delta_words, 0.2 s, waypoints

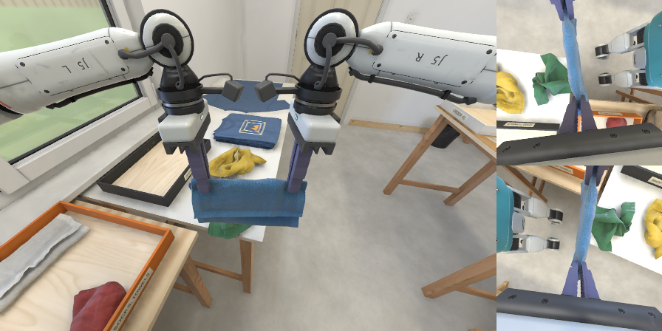R 99 289 267, -4 99 -9, 0 9 100, 7. L -96 290 268, 5 99 -10, 0 -10 -100, 8. Base. Head 0 41. Camera 529, 0 66 75, 100 0 0

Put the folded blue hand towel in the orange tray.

R tipaway 0 close 3 L right 0 tipaway 0 close 1 B553500500
